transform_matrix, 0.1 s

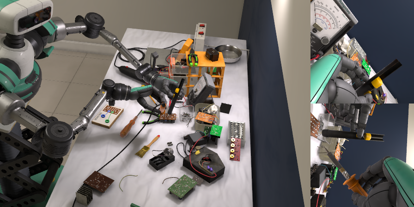R 645 18 154, 81 -40 -44, 52 82 22, 13, tips 20 36 123, 21 66 127, 4 62 126, -12 57 121, -27 57 109. L 691 159 129, 32 -95 4, -92 -30 27, 19, tips 15 -30 124, 24 -65 126, 6 -64 125, -10 -40 64, -22 -39 58. Base. Camera 787 -1329 1181, -10 80 -59, 99 15 4
right matrix: -0.274 0.525 0.806 0.645 0.408 0.822 -0.397 0.018 -0.871 0.221 -0.439 0.154; gripper: 0.013; thumb: 0.020 0.036 0.123; index: 0.021 0.066 0.127; middle: 0.004 0.062 0.126; ring: -0.012 0.057 0.121; little: -0.027 0.057 0.109
left matrix: 0.248 -0.915 0.317 0.691 0.121 -0.295 -0.948 0.159 0.961 0.273 0.037 0.129; gripper: 0.019; thumb: 0.015 -0.030 0.124; index: 0.024 -0.065 0.126; middle: 0.006 -0.064 0.125; ring: -0.010 -0.040 0.064; little: -0.022 -0.039 0.058
base: 0.000 0.000 0.000

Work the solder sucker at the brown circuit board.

right matrix: -0.253 0.544 0.800 0.654 0.371 0.818 -0.439 0.038 -0.893 0.186 -0.409 0.137; gripper: 0.000; thumb: 0.020 0.056 0.115; index: 0.020 0.050 0.122; middle: 0.004 0.057 0.124; ring: -0.012 0.056 0.121
left matrix: 0.248 -0.915 0.317 0.691 0.120 -0.296 -0.948 0.159 0.961 0.273 0.037 0.129; gripper: 0.005; thumb: 0.014 -0.033 0.124; index: 0.023 -0.064 0.125; middle: 0.006 -0.062 0.125; ring: -0.010 -0.040 0.063; little: -0.021 -0.039 0.058
